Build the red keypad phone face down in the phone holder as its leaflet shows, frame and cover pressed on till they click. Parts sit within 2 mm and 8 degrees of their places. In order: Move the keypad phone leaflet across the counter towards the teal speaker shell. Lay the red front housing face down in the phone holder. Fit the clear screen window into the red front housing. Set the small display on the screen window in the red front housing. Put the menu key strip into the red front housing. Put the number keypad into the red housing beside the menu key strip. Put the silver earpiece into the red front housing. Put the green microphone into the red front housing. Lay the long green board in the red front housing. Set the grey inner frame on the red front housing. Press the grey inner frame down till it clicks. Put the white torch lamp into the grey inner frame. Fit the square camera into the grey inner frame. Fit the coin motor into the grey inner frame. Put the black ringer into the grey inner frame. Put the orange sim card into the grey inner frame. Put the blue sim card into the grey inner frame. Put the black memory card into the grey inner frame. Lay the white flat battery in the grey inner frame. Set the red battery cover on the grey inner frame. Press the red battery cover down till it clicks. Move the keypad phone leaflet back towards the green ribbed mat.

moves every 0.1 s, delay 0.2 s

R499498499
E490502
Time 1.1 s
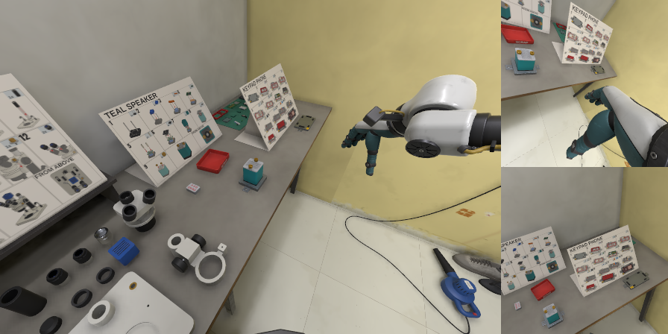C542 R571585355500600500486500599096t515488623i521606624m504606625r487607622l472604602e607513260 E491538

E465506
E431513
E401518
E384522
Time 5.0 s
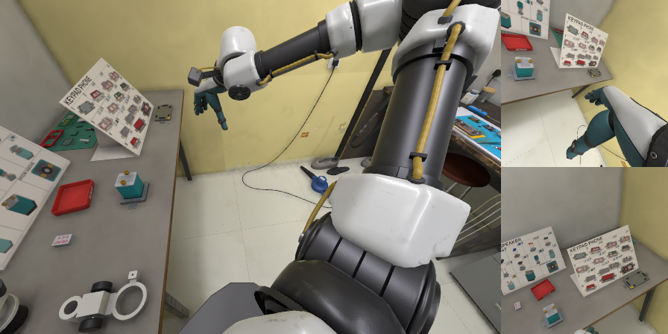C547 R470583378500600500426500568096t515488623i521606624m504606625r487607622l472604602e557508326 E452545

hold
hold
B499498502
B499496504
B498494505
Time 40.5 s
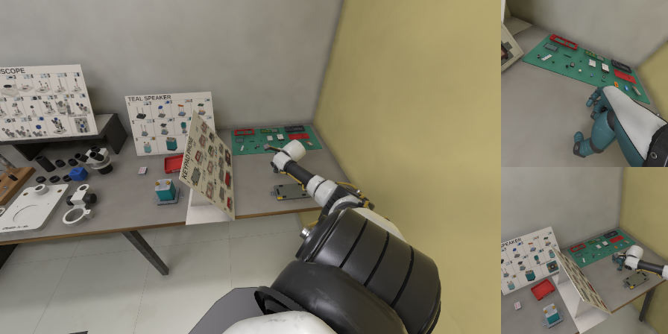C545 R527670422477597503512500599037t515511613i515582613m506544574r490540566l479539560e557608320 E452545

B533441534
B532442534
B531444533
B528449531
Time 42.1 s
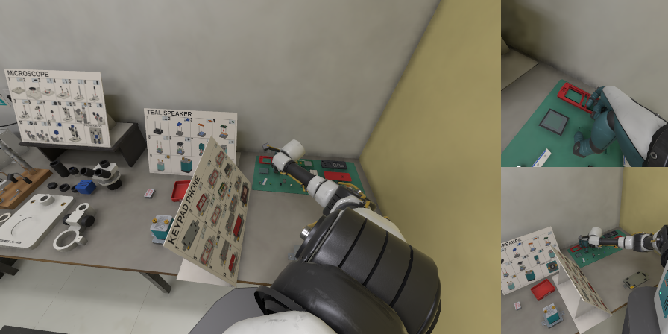C545 R527670420477597503513500599037t515511613i515582613m506544574r490540566l479539560e557607318 E452545

hold
hold
R498494504
R497490511
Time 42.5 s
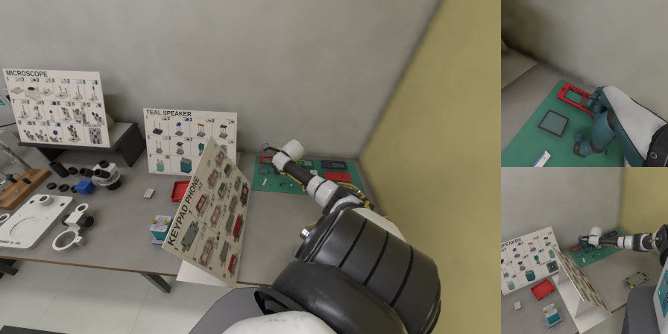C545 R526670420477597503513500599037t515511613i515582613m506544574r490540566l479539560e557607318 E452545

R494491521
R492496526
R492501523
R494503515
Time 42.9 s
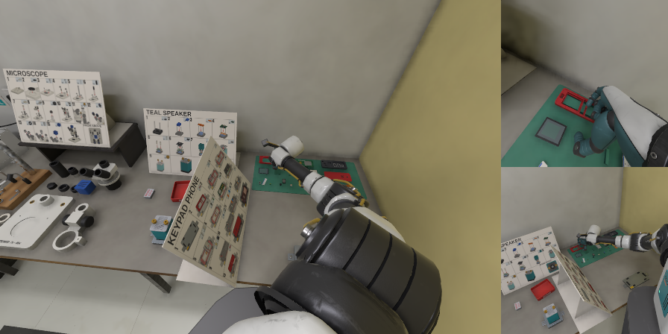C545 R525668427477597502513501599037t515511613i515582613m506544574r490540566l479539560e547607324 E452545

R497503506
R499501499
hold
R500498498
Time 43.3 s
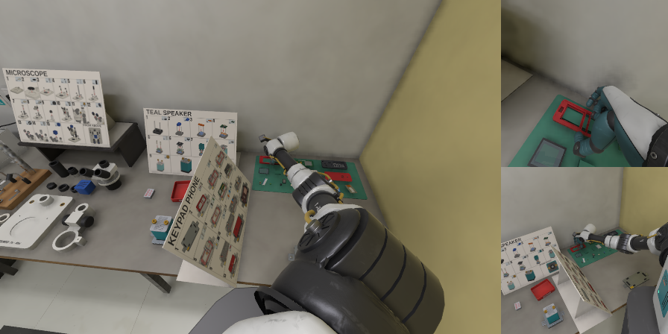C545 R524670432477597502513501599037t515511613i515582613m506544574r490540566l479539560e539606327 E452545

hold
hold
hold
hold
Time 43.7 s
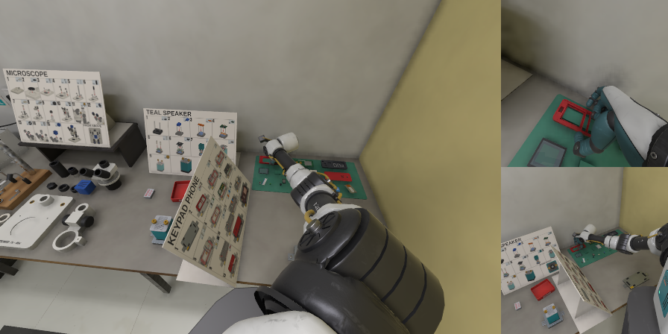C545 R523670433477597502513500599037t515511613i515582613m506544574r490540566l479539560e538606328 E452545

hold
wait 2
R500497497
R500497496
R500497497
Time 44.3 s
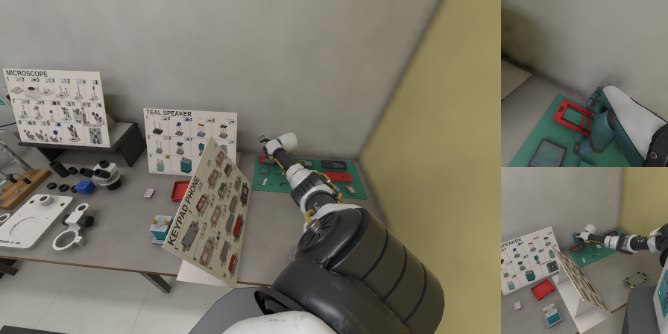C545 R523670432477597502513500599037t515511613i515582613m506544574r490540566l479539560e539606327 E452545

hold
hold
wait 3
R500503499500499500500
R500508499500499499500
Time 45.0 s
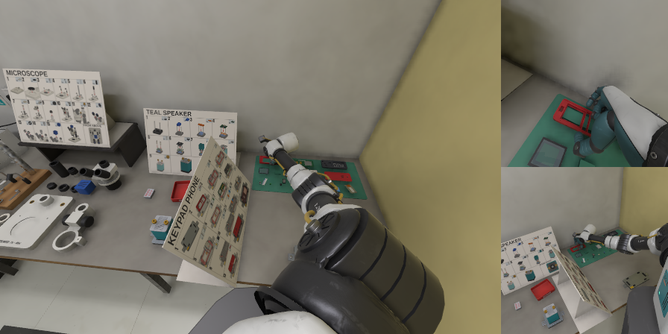C545 R523670432477597502513500599037t515511613i515582613m506544574r490540566l479539560e539606327 E452545

R500509499
R499507498
hold
hold
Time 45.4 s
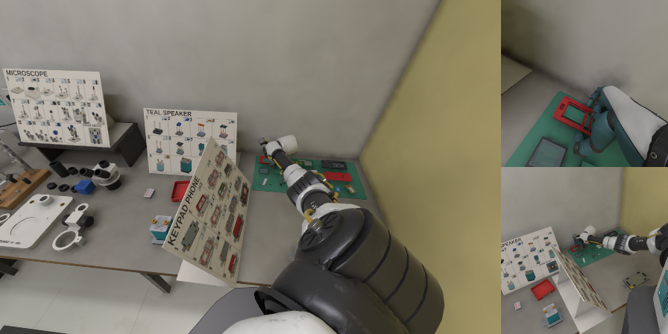C545 R524674433478598502512501599037t515511613i515582613m506544574r490540566l479539560e535605329 E452545

hold
hold
R500498498t501505494i501495494
hold
Rt500504495i500496496
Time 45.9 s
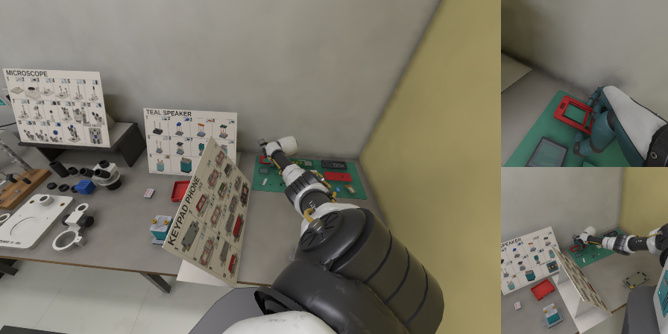C545 R523675433478598502512500599033t516514610i516579610m506544574r490540566l479539560e534605329 E452545

Rt499500502i499499501m500500499
Rt499500503i500498502m500500497r500500498l500500498
Rt500502500i501496498r500500497
Rm500500497r500500497l501500497
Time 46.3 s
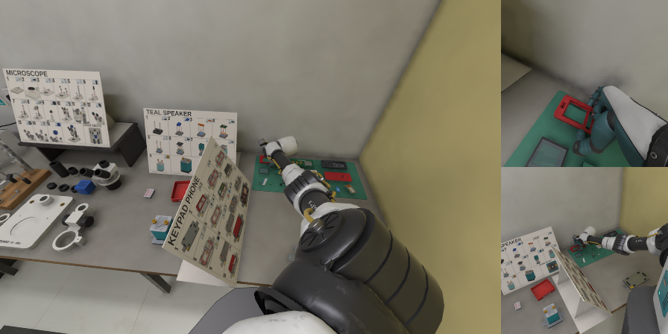C545 R523675433478598502512500599032t515514610i516579610m506544572r490540565l478539559e534605329 E452545

Ri500498498m500500497r500500497
Rr500501498l500501498
Rm500500498r500501498
Rl500501499
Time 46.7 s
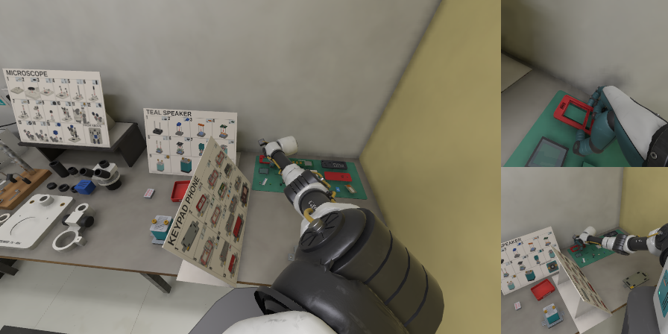C545 R523675433478598502512501599031t516515608i516578608m506544569r490541562l479540556e534605329 E452545

R500493497
R499485496
R496483489
R491488477
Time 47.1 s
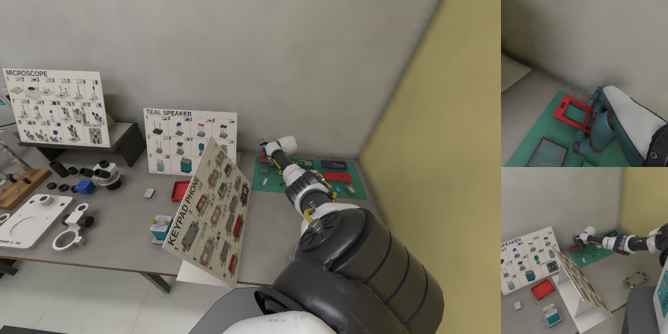C545 R523673432478598502512501599031t516515608i516578608m506544568r490541561l479540555e536606328 E452545

R484495463
R480496454
R477498448
R476499447
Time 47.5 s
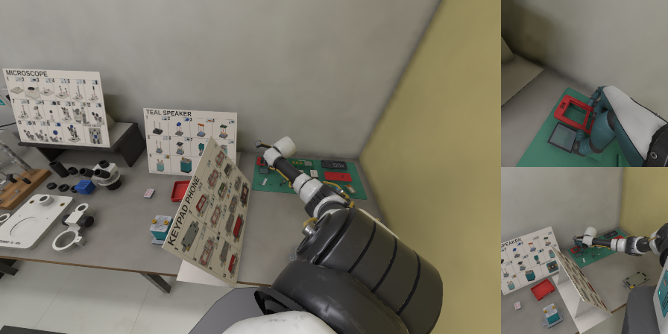C545 R516670417479598503512500599031t516515608i516578608m506544568r490541561l479540555e551611318 E452545

R476499449
R476499451
R480499458
R485499468
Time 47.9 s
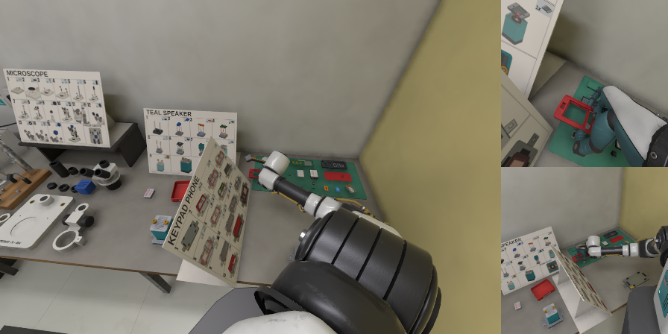C545 R508670399479598503512500599031t516515608i516579608m506544568r490541561l479540555e561614306 E452545

R490500480
R494500491
hold
R499498500
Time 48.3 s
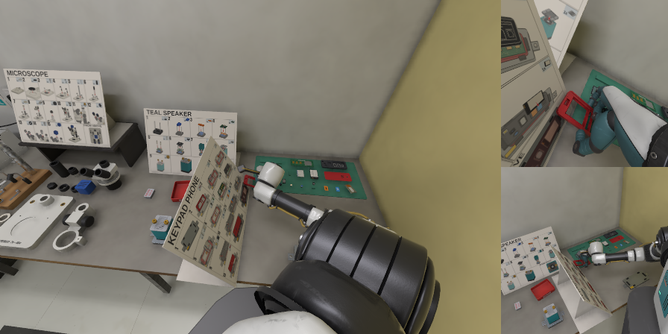C545 R503670390478598502512500599031t516515608i516579608m506544568r490541561l479540555e563617301 E452545

hold
hold
hold
hold
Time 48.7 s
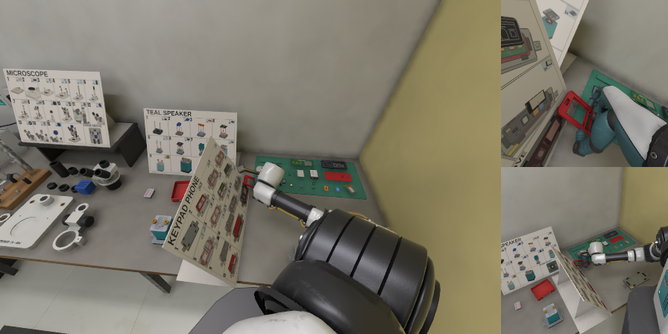C545 R503670390478598502512500599031t516515608i516579608m506544568r490541561l479540555e563616301 E452545

hold
R498500501
hold
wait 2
B500500498
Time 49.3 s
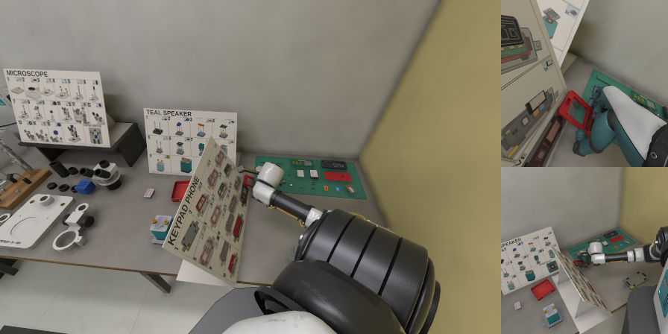C545 R503670390478598502512500599031t516515608i516579608m506544568r490541561l479540555e562617301 E452545

B501500489
B502499476
B503499462
B504498450
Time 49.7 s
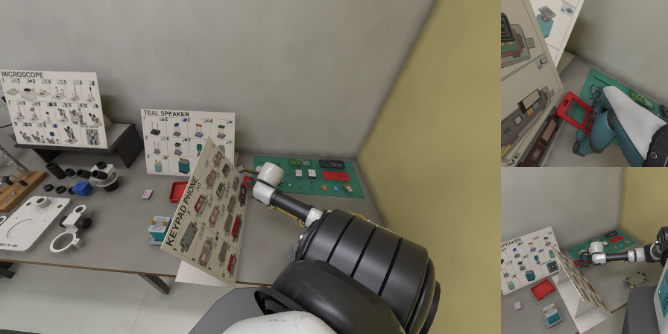C545 R503670390478598502512500599031t516515608i516579608m506544568r490541561l479540555e561617302 E452545

B505498440
B505498432
B505498425
B506497422
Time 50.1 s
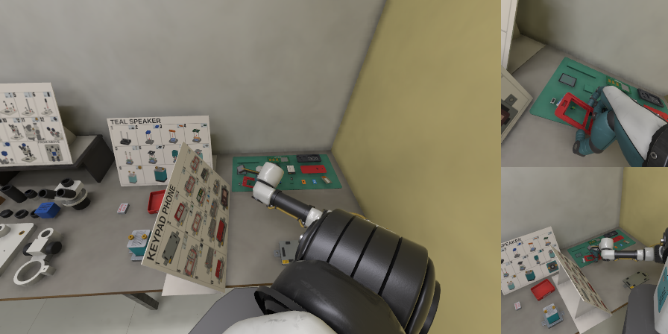C545 R503670390478598502512501599031t516515608i516579608m506544568r490541561l479540555e562617301 E452545

B506497422
B506497423
B505498428
B505498435
